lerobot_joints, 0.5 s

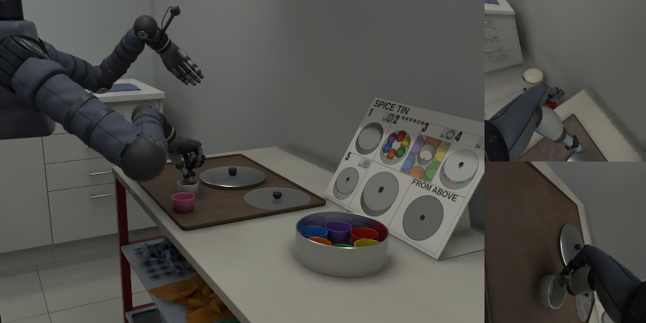R joints 51 38 -77 124 17 -79 30, 476 -92 44, 30 -32 -90, 73 68 0, 0, tips 15 37 125, 17 50 125, 7 44 70, -10 40 62, -21 39 56. L joints 60 41 -40 119 33 -109 136, 589 218 289, 63 -43 -65, -31 -90 29, 96, tips 15 12 123, 21 -106 124, 4 -106 125, -13 -107 122, -28 -104 102. Torso joints 724. Base. Camera 92 -1460 501, 35 90 -28, 93 -36 0
{"right_j1.pos": 50.7, "right_j2.pos": 38.2, "right_j3.pos": -77.4, "right_j4.pos": 123.9, "right_j5.pos": 16.7, "right_j6.pos": -79.0, "right_j7.pos": 30.5, "right_grip.pos": 0, "right_thumb_x.pos": 15.0, "right_thumb_y.pos": 37.0, "right_thumb_z.pos": 124.6, "right_index_x.pos": 16.7, "right_index_y.pos": 50.4, "right_index_z.pos": 125.3, "right_middle_x.pos": 6.7, "right_middle_y.pos": 43.8, "right_middle_z.pos": 70.4, "right_ring_x.pos": -9.7, "right_ring_y.pos": 40.0, "right_ring_z.pos": 62.2, "right_little_x.pos": -20.9, "right_little_y.pos": 39.2, "right_little_z.pos": 56.2, "left_j1.pos": 59.9, "left_j2.pos": 40.6, "left_j3.pos": -39.8, "left_j4.pos": 119.1, "left_j5.pos": 33.2, "left_j6.pos": -109.1, "left_j7.pos": 135.9, "left_grip.pos": 100, "left_thumb_x.pos": 15.0, "left_thumb_y.pos": 12.0, "left_thumb_z.pos": 123.1, "left_index_x.pos": 21.1, "left_index_y.pos": -105.7, "left_index_z.pos": 124.2, "left_middle_x.pos": 4.0, "left_middle_y.pos": -106.2, "left_middle_z.pos": 125.3, "left_ring_x.pos": -12.6, "left_ring_y.pos": -106.9, "left_ring_z.pos": 121.5, "left_little_x.pos": -28.1, "left_little_y.pos": -104.4, "left_little_z.pos": 102.2, "t1.pos": 723.8, "forward.pos": 0.0, "left.pos": 0.0, "turn_left.pos": 0.0}

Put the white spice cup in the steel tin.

{"right_j1.pos": 54.9, "right_j2.pos": 38.1, "right_j3.pos": -73.6, "right_j4.pos": 127.9, "right_j5.pos": 23.2, "right_j6.pos": -84.7, "right_j7.pos": 29.0, "right_grip.pos": 0, "right_thumb_x.pos": 15.3, "right_thumb_y.pos": 44.1, "right_thumb_z.pos": 122.4, "right_index_x.pos": 17.5, "right_index_y.pos": 45.2, "right_index_z.pos": 123.9, "right_middle_x.pos": 6.7, "right_middle_y.pos": 43.9, "right_middle_z.pos": 66.2, "right_ring_x.pos": -9.7, "right_ring_y.pos": 41.0, "right_ring_z.pos": 59.3, "right_little_x.pos": -20.8, "right_little_y.pos": 40.4, "right_little_z.pos": 53.6, "left_j1.pos": 59.9, "left_j2.pos": 40.6, "left_j3.pos": -39.8, "left_j4.pos": 119.1, "left_j5.pos": 33.2, "left_j6.pos": -109.1, "left_j7.pos": 136.0, "left_grip.pos": 100, "left_thumb_x.pos": 15.0, "left_thumb_y.pos": 12.0, "left_thumb_z.pos": 123.1, "left_index_x.pos": 21.1, "left_index_y.pos": -105.6, "left_index_z.pos": 124.2, "left_middle_x.pos": 4.0, "left_middle_y.pos": -106.2, "left_middle_z.pos": 125.3, "left_ring_x.pos": -12.6, "left_ring_y.pos": -106.9, "left_ring_z.pos": 121.5, "left_little_x.pos": -28.1, "left_little_y.pos": -104.4, "left_little_z.pos": 102.2, "t1.pos": 723.9, "forward.pos": 0.2, "left.pos": 0.0, "turn_left.pos": 0.0}
